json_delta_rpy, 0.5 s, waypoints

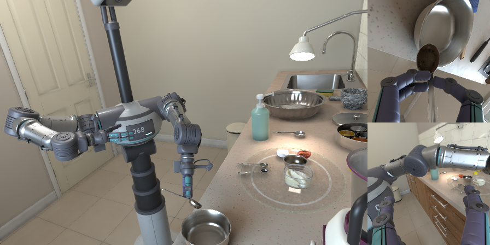R 294 -95 232, -15 99 -7, 99 14 -4, 83, tips 0 -50 96, 8 49 97, -8 49 97. L 525 -14 87, 44 -33 -84, 78 -32 54, 2, tips 0 9 85, 8 -3 84, -8 -5 84. Camera 1018 -223 509, -85 39 -36, 45 88 -12

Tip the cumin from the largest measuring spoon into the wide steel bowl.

{"right": {"position": {"x": -0.1, "y": 0.2, "z": -0.2}}, "left": {"position": {"x": 2.2, "y": -4.0, "z": -0.9}, "rotation": {"roll": -1.4, "pitch": -1.0, "yaw": -0.2}, "grip": 0.01, "thumb": {"thumb_x": 0.0, "thumb_y": -4.0, "thumb_z": -2.0}, "index": {"index_x": 0.0, "index_y": 0.9, "index_z": -0.4}, "middle": {"middle_x": 0.0, "middle_y": 2.1, "middle_z": -0.2}}}
